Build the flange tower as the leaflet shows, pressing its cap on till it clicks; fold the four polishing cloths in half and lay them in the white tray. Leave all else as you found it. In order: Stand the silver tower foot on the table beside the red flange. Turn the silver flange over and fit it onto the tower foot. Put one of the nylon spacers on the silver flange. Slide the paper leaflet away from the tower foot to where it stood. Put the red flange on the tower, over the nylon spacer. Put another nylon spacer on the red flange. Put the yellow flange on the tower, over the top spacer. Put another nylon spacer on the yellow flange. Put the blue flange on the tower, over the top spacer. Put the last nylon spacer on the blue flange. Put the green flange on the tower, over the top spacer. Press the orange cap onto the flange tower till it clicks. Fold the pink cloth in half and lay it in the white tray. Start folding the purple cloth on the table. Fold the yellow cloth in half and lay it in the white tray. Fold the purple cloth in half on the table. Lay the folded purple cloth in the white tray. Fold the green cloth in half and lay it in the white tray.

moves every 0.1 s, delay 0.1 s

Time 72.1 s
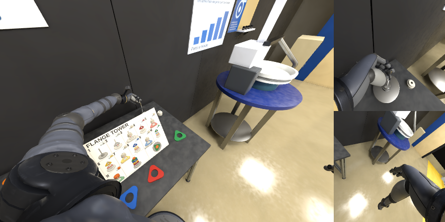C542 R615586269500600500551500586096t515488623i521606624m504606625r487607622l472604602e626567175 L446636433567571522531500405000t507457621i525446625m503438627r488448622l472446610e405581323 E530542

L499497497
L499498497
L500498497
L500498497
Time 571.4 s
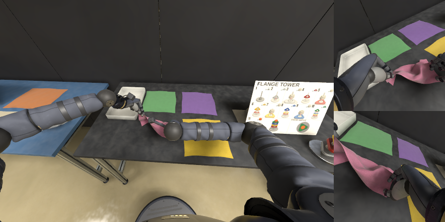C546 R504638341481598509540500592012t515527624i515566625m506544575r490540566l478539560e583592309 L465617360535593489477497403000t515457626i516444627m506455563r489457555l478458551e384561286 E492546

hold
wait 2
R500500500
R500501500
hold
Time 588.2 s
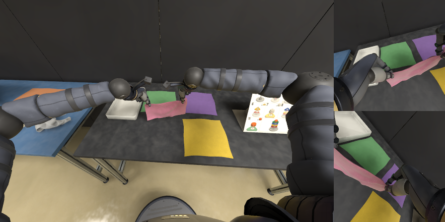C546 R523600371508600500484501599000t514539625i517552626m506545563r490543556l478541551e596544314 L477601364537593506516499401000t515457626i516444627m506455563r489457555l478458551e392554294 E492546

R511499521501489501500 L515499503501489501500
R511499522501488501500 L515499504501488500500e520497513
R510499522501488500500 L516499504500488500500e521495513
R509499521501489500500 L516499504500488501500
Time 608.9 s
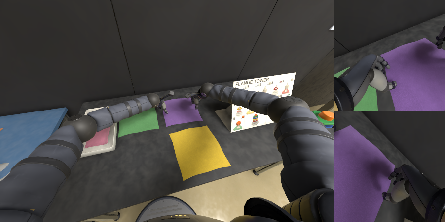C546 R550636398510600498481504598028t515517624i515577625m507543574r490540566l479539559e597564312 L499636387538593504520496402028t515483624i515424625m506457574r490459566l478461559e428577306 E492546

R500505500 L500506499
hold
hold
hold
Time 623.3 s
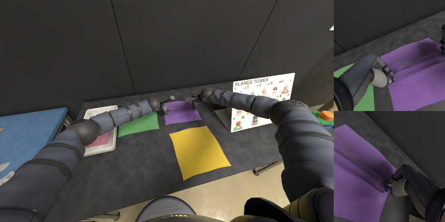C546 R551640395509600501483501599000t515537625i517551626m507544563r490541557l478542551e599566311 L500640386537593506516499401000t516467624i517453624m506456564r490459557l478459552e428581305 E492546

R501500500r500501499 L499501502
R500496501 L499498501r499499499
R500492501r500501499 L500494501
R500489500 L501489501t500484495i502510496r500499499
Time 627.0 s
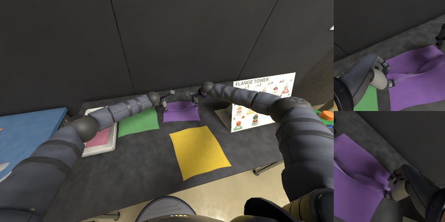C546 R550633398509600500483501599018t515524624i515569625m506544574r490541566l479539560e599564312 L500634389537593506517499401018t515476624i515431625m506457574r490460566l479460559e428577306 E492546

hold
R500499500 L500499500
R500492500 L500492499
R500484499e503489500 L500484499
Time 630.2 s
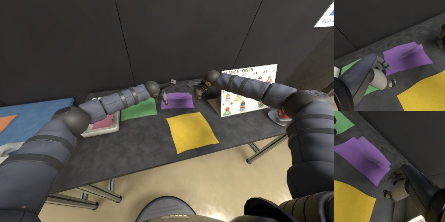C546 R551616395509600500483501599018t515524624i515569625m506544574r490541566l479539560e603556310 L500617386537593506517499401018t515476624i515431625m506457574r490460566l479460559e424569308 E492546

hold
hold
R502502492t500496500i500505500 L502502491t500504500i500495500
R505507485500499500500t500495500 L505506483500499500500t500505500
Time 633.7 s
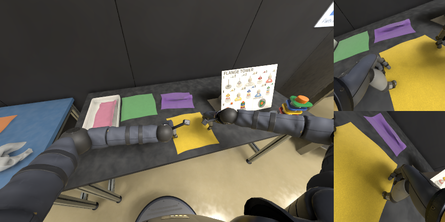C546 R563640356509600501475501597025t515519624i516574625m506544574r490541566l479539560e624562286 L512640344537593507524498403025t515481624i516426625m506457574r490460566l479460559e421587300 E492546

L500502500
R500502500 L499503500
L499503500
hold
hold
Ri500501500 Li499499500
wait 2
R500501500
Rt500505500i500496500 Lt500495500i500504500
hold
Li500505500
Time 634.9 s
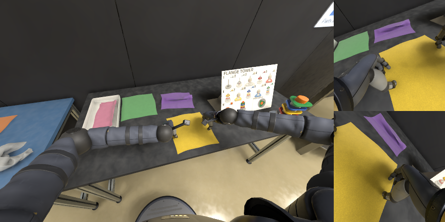C546 R563640356508600501475501597024t515520624i515574625m506544574r490541566l479539560e624562286 L512640344537593508524499403025t515481624i515425625m506457574r490460566l479460559e421587300 E492546

R500502500t500504500i500495500 Lt500496500i500505500
Rt500504500i500495500 Lt500496500i500505500
Ri500495500 Li500506500
Rt500504500i500494500 Lt500496500
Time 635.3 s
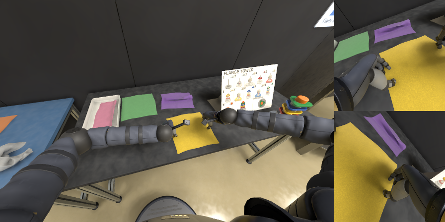C546 R563640357508600501475501597018t515525624i515573626m506544574r490541566l479539560e624562286 L512640344537593508524499403018t515475624i515427626m506457574r490460566l479460559e421587300 E492546

R501501499t500504500i500493500 Lt500496500i500507499
R501502499t500504500i500492499 Li500508499
Rt500504500i501491499 Lt500496500
Rt500503500i501491499
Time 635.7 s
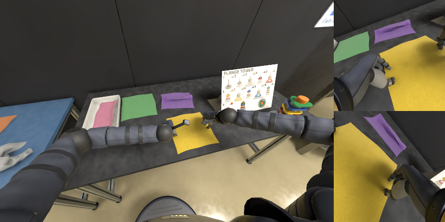C546 R563640357508600502475501597012t515529624i515569626m506544574r490541566l479539560e624562285 L512640344537593508524499403013t515471624i515429626m506457574r490460566l479460559e421587300 E492546

R500501499t500503500i501493500 Lt500497500i500507499
Rt500504500i501493500 Lt500497500
R500502499t500504500i501493499 Lt500497500i500507499
Rt500504500i501491499 Lt499496500
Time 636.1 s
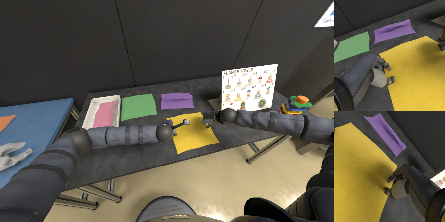C546 R563640357508600501475501597006t515533624i515564626m506544574r490541566l479539560e624562285 L512640344537593508524499403008t516467624i515431626m506457574r490460566l479460559e421587300 E492546

Rt500504500i501491499 Li500507500
Rt500504500i501492499 Lt499496500
Rt499504500i501491499 Lt500496500i500508499
R501501499t499504500i501492499 L501503498t500496500i501511499
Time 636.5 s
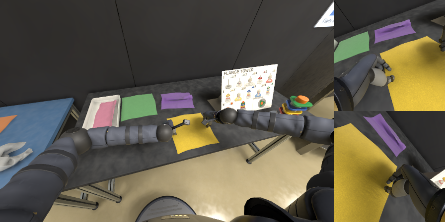C546 R563640357508600502475501597000t515538624i516559626m506544574r490541566l479539560e624562286 L512640344537593508524499403004t515463624i515433627m506457574r490460566l479460559e421587300 E492546

Rt500504500i501492499 Lt500496500
R500502499t500505500i501492498 Lt500496500i501510499
Rt500505500i501493498 Lt500495500i501511499
Rt501506500 Lt500495500i501509499
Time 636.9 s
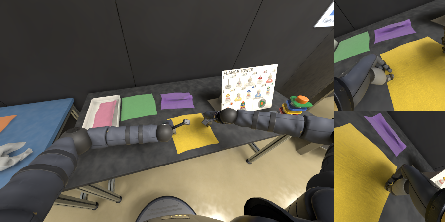C546 R563640356509600501475501597000t515541625i517551626m506544574r490541566l479539560e624562285 L512640344537593508524499403000t515459624i516440627m506457574r490460566l479460559e421587300 E492546

Rt501505498i501494498 Li501510498
R501501500t502514495i503485494m500500498r500500498l500500498 L500503498t500497500i502511497
Rt503522491i505477490m500500497r500500497 Lt501494497i502513496m500500499
Rt503524491i504476489m500500497l501500497 Lt501485494i503520492m500500497r500500497l500500498
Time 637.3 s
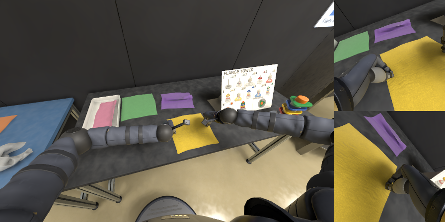C546 R563640356509600501475501597000t514542625i517552626m506544574r490541566l479539560e624562286 L512640344537593508524498403000t515455625i516446626m506457574r490460566l479460559e421587300 E492546

R500501500t503523491m500500497r500500497 Lt502478491i505526489
Rm500500497r500500497l501501498 L501503499m500500497r500500497l501500497
Rm500500497l500500498 Lm500500497r500500497
Rm500500497r500500497l500500498 Lm500500497r500500497l501499498
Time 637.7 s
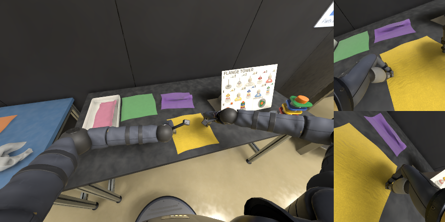C546 R563640356509600501476501597000t513543625i517552626m506544570r490541562l479540556e624562286 L512640344537593508524498403000t515454625i517446626m506456571r490460563l479460557e421587300 E492546

Rm500500497l500500498 Lt503479491m500500497r500500497l500500498
Rm500500497r500501497l500501498 Lm500500497r500500497l500500498
Rm500500497l500501498 Lm500500497l500500498
Rm500500497r499501498l500501498 Lm500500497r500499498l500499498
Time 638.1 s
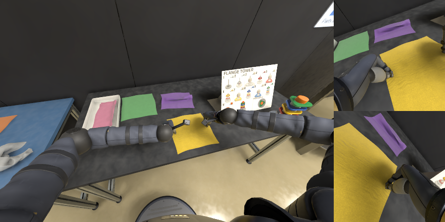C546 R563640356509600501475501597000t513543625i517552626m506544566r490541559l479540554e624562286 L512640344537593508524498403000t514454625i516446626m506456568r491460560l479460554e422587300 E492546

Rm500501498r499501498l500501498 Lm500500497l500499498
Lr499499498l500499498
Rm500501499r500501499 Lm500499498r499499499
Rr500501499 Lm500499498r499499499l500499499
Lr500498499
hold
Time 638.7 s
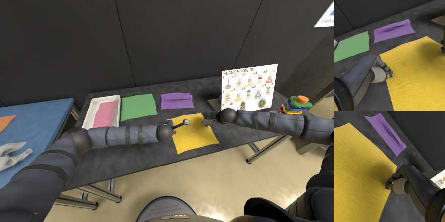C546 R563640356509600501475501597000t513543625i517552626m506545563r490542556l478542551e624562286 L512640344537593508524498403000t514454625i516446626m506455563r490459557l478458551e421587300 E492546

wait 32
R500498500 L499500499
R500494500 L499496499t503480492
R500491500501500500500t503508497i502491496m500499503r500499502l500499501 L499493499t502493498i502511496m500500502r500501502l500501501
R500492499t502481501i499517501m500498507r500498506l501497503 L500492499501500500500t502520502i499484501m500501505r500501503l501502503
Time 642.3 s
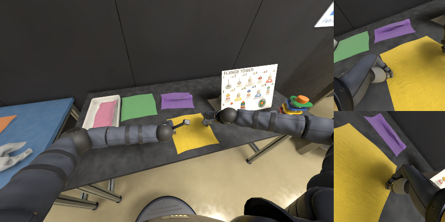C546 R563639356509600501475501597000t513543625i517551626m506545563r490543556l478542551e624562285 L512640343537593507524498403000t513455625i516447626m506455563r490457556l478458551e421587300 E492546

R501495499t502463500i498533501m500499507r500497507l501498507 L500495498t502535501i498469501m500503508r500502508l501502507
R501498499501500500500t501467500i497536500m500500506r500499507 L501498498501500500500t502533500i499466499m500501509r500501505l500501504
R501499499t500475498m500501504l500500504 L500500499501500501500t500526498i500476498l500501503
R500500498m500500504r500501503l500500502 L500500499m500499504r500500502l500500502
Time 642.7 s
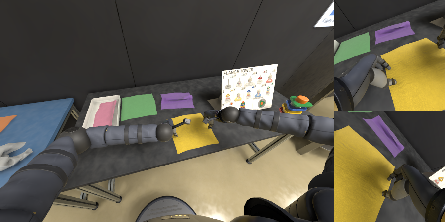C546 R563637356509600502476500597031t515515626i515579627m506544570r490540563l479539557e625561284 L512637343537593508524499403029t515483627i515421627m506457571r490460563l479460557e421586301 E492546

R500500499m500500503r500500502
Rl500500501 Lt500503499r500500502
Lr500500502l500500501
hold
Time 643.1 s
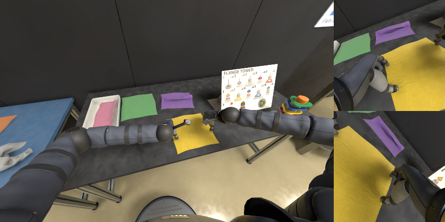C546 R563637355509600503476500597047t515504624i515589626m506544574r490540566l479539559e626561284 L512638343536593509524500403046t515495625i515411625m506456574r490460564l478460558e421586301 E492546

hold
hold
Ll501500501
R499500500
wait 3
R500502500 L500502500
R500503500 L500503500
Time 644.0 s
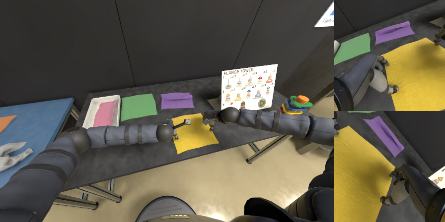C546 R563637355509600503476500597047t515504624i515589626m506544574r490540566l478539559e625561284 L512638343536593509524500403047t515496624i515411625m506456574r490460566l479461560e421586301 E492546

R500504500 L501503500500500499500
R500504500 L501503500
R500504499500501501500 L500504500
R500504499 L500503500
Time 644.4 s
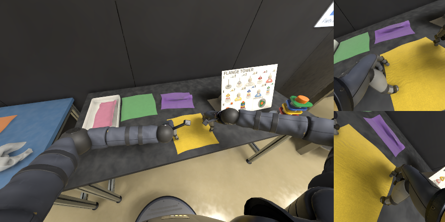C546 R563639356509600503476500597047t515504624i515589626m506544574r490540566l478539559e625562284 L513639343537593509524499403047t515496624i515411625m506456574r490460566l479461560e421587300 E492546

L500502500
hold
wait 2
R500501500
R500502500 L500502500
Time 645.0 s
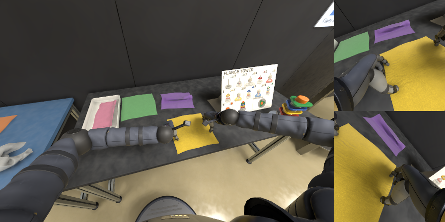C546 R563640355508600502476499597047t515504624i515589626m506544574r490540566l478539559e625562284 L513640343537593509524499403047t515496624i515411625m506456574r490460566l479461560e421588300 E492546

L500504500
R500502500 L500505499
L500505499
R500502500 Li499500500
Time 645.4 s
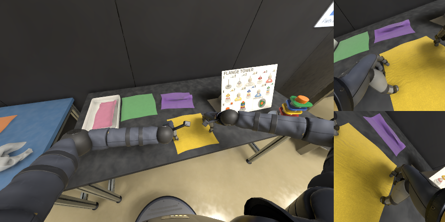C546 R563641355508600503476499597047t515504624i515589626m506544574r490540566l478539559e625563284 L513641343537593509524500403047t515496624i516411625m506456574r490460566l479461560e422588300 E492546

R500503500
L500505500
hold
R501504500i501500500 Lt499501501
Rt501500501
hold
Rt502500501
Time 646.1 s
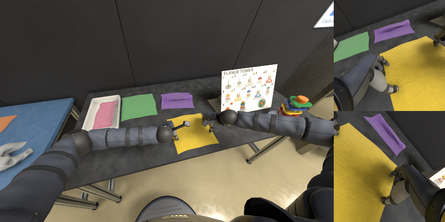C546 R563641356508600502476500597047t514504624i515589626m506544574r490540566l478539559e625563285 L513641343537592509524500403047t516495625i515411625m506456574r490460566l479461560e422589300 E492546

R501504500 Li499499501
Rt501502500i500497500
Rt501508500i500491500m500500498r500500498l501500498 Lt499503499i500502500
Rt502514500i501485500m500500497r500500497 Lt500496500i501508500m500500499r500500499l500500499
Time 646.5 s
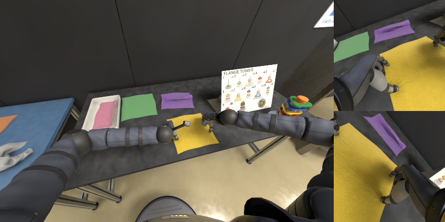C546 R563641356508600502476500597046t514505625i515588626m506544574r490540566l478539559e625563285 L513640343537592509524500403046t515495625i515411626m506456574r490460566l479461560e421589300 E492546

Rt502515500i501486500m500500497l501500497 Lt500488500i501516499m500500497r500500497l500500497
Rt502513499i501492499m500500497r500500497 L500506499499500500500t500481499i501521498
R501504501t501509499i500496499m500500497l500500498 Lt500485500i500515499m500500497r500500497
Rt501506500i500500499m500500498 L500506501t499486499i500511499m500500497r500500497l501500498
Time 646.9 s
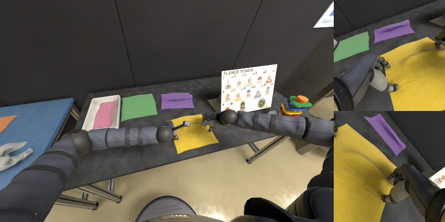C546 R563641356508600502476500597034t514510625i516576625m506544570r490540562l479539556e625563285 L513641343537592508524499403034t517489625i516425625m506456572r490460563l479461557e421589300 E492546

Rt501501500i499506500m500500502r500500501l500500501 Lt499489499i500505500m500500497l501499498
Rt501497500i499510501m500500505r500500502l500500503 Lt499491499i500502500m500500497r500500497l501499498
R501503502t501496500i499510501l500500504 Lm500500497r500500497l500500498
Rt501496500i500507500m500500503r500500502l500500502 Lr500499498l499500498
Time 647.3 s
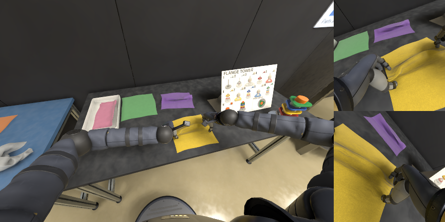C546 R563641356508600502476500597039t514509624i515582625m506544572r490540563l479539558e625563285 L513641343537592508524499403025t517484624i516431625m506456568r490460560l479460555e421589300 E492546

Ri500506500r500500502l500500501 Li499500500m500500499r499499500l499500500
Rt501496500 L500506501t498496500m500500502r499499502l500500501
Rt501498500i500501500 Lt498497500i499499501m500500503r500500502
R501504500t501505500i500495500 Lt499498500i500497501m500500503r500500502l501500502
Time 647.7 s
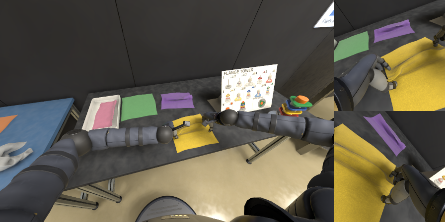C546 R563641356508600502476500597043t514508624i515589626m506544574r490540565l478539559e625563285 L513641343538592508524499403025t516484624i515431625m506456568r490459560l478460555e421589300 E492546

Rt501513500i501487500m500500497r500501498l501500498 Lt499502500i500491501m500500502r500501503l501501502
R501505500t502521499i501481499r500500497 Lt499507500i500485501m500499503r500502503l500501504
Rt502520498i501483498m500500497l501500497 Lt498508500i499484500m500500502r500501503l500501504
R501505502t502517498i501490498m500500497r500500497 Lt498510500i499483500m500500504r500500502l500500502
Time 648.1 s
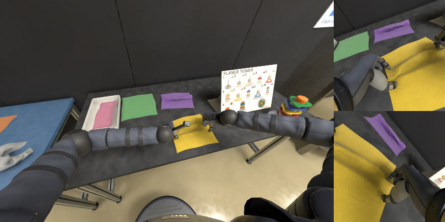C546 R563641356508600502476500597033t514512625i515575625m506544572r490540563l479539557e625563285 L513641343537592509524500403028t516485624i516427625m506456571r490460564l479461558e422589300 E492546

R501504503t502514499i500498500m500500497r500500497l501500498 Lt498509500i499484500r500500502l500500501
Rt502510500i500502501m500500497l500500498 Lt498509500i499487500r500500501
Rt501508500i499503501m500500497r500501497l500500498 Lt498509499i499489499
Rr500501499l500501499 Lt498508499
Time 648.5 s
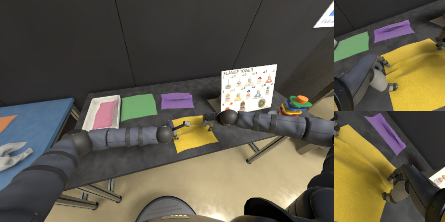C546 R563641355508600502476500597025t514516625i516570625m506544568r490540560l479539555e625563285 L513641343537592509524500403039t516490625i515416626m506456574r490460566l478461559e422589300 E492546

Rl500501500 L499507501t498504499i499493499
Rt501507499i500502500m500500501r499501501 Lt499496500i500505500
Rt501501500i500506501m500500504r500500502l500500502 Lt499487500i500515500m500500497r500499498l501499498
Rt501496500i500510501m500500506r500498503 Lt500479498i501523499r500500497
Rt501494500i500510500m500500506r500498504 Lt500477498i501524499m500500497r500500497l501499497
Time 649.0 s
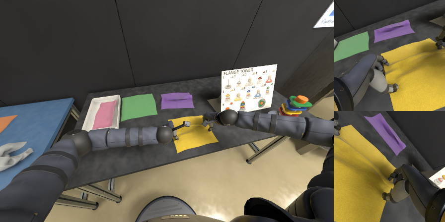C546 R563641355508600502476500597028t514516625i515573625m506544568r490541560l479540555e625563285 L513641343537592509524500403043t516491624i515411625m506456574r490460565l478461559e421589300 E492546

Rt501494500i499510500m500500504l500500502 Li501519498m500500497r500500497
R501504501i500509500 Lt500493499m500500497r500500497l500500498
Rt502496500i500504500r500501502l500500502 Lt499500501i500510499m500500497r500500497l500500498
Ri500501500 Lt499521503i499490501m500500505r500501503l500501503
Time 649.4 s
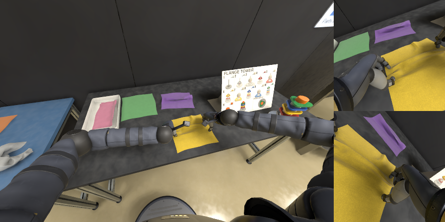C546 R563641356508600502476500597037t514511624i515584626m506544574r490539564l478540557e625563285 L512641344537592510524501403013t516469622i516426625m506456569r490460561l479460556e422589300 E492546

R500500500t502496500i500499500l500500501 L500500500500500500500t499521502i498487501l500501504
Rt502496500i500498500 Lt499523501i498485500
Rl500499501 Lt498518500r500500502
Rt501498500 Lt498513500i500500499r500499501
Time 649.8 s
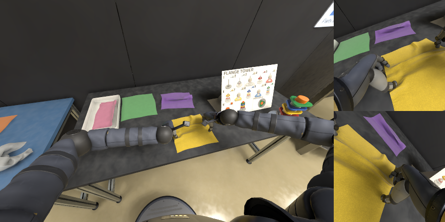C546 R563640356508600502476500597040t515509624i515585626m506544574r490540566l478540558e625563285 L512640344537592510524501403035t516485624i515415626m506456574r490461564l479461559e421589299 E492546

Rt501499500 Li501504500r500499501
Lt498506499r500499501
Rt500505500i500495500l501500500 Lt498503499
Rt500510500i501491500m500500497r500501498l501501498 Lt498502499
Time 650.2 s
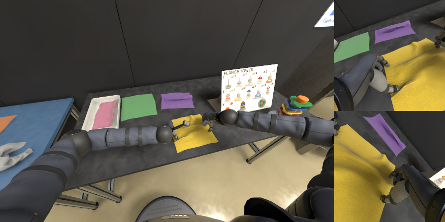C546 R563640356508600502476500597040t516508624i515584625m506544574r490540566l478539559e625563284 L512640344537592510524501403044t516495624i515416625m506456574r490460565l479461559e421589300 E492546

Rt500514499i501488499r500500497 Lt498501500
Rt500512499m500500497l501500497 Lt499500500
Rm500500497r500500497l500500498 Lt499499500
R500501501m500500497r500500497l500500498 Lt499498500
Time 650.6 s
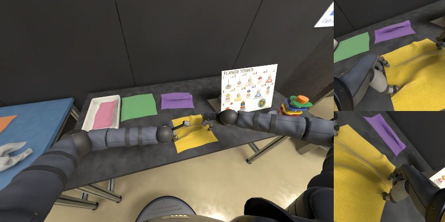C546 R563640356508600502476500597023t516519624i516572625m506544571r490540563l479540557e625563285 L512641344537592510524500403043t515495624i515416625m506456574r490460566l479461559e421589300 E492546

Rm500500497l500500498 Lt499497500
Ri499500500r500501499 Li500499500
R500499500t499498501i499503501m501500500r500501500l501500500 L500498501
R499498501t499493501i499508501m500500504r500500503l500500502 L500493501t498497501
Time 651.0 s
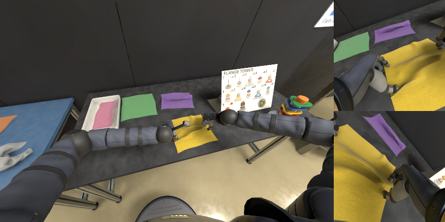C546 R563641356508600502476500597021t516521623i516571625m506544568r491540560l479540555e625563285 L512641343537592510524500403043t515493624i515416625m506456574r490460566l479461559e421589300 E492546

R498498501t500489501i500512501m500500506r499500504 L500488501
R497499500t500490500i500510500 L500486500t500499500
Rm500500503r500500502l500500502 L500490500
Rr500500502 L500496500t501500500
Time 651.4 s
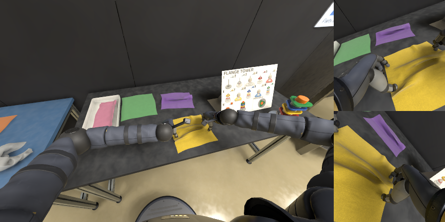C546 R562640356508600502476499597037t515511624i515583626m506544573r490541564l479540557e625563285 L512636344537592510524501403040t514491624i515415625m506456574r490460566l479461559e421587300 E492546

Rl500500502
Rt500506500i500497500l500499502 Lt501497500i500504500
Ri500495500 Lt500496500i500505500
R500500500t500505500i500495500 Lt500496500
Rt500504500i500495500 Lt500498500i500503500
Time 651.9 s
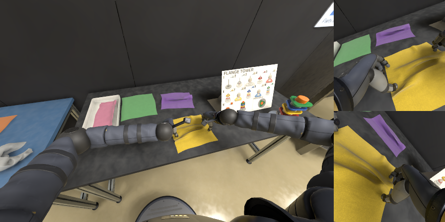C546 R562640356508600502476499597034t515513624i515582625m506543574r490540566l478539560e625563285 L512635344537592510524501403037t515489624i515418625m506456574r490460566l479461559e421587300 E492546

Rt500503500i500495500 Lt501492499i501508499m500500498r500500499l500500499
Rt500503500i500495500 Lt500499500i500502500m500501500r499500500l501500500
Rt500503500i500495500 Li500498500
Rt500504500i500495500 Lm500500501r500500501l500500501
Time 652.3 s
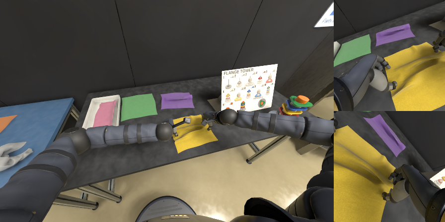C546 R562640356508600502476499597027t515517624i515576625m506543574r490540566l478539560e625563285 L512635344537592510524501403028t515483624i516425625m506456573r490460565l479461559e421587300 E492546

Rt500504500i500495500
Rt500504500i500495500
Rt500504500i500495500
Rt500504500i500495500
